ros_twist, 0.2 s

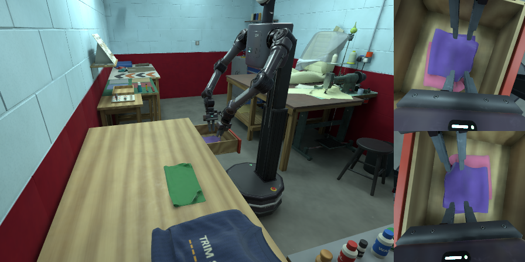R 386 -75 751, 1 36 -93, 98 20 8, 22. L 362 24 749, 17 -34 -93, -97 -23 -9, 22. Base. Camera 944 1379 1463, -26 -87 -42, -96 29 0

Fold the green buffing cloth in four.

right_twist: {linear: {x: -0.034, y: -0.007, z: 0.011}, angular: {x: -0.08, y: 0.18, z: 0.04}}
right_gripper: {position: 0.022}
left_twist: {linear: {x: -0.035, y: -0.005, z: 0.013}, angular: {x: -0.04, y: 0.19, z: -0.04}}
left_gripper: {position: 0.022}
cmd_vel: {linear: {x: 0.000, y: 0.000}, angular: {z: 0.00}}
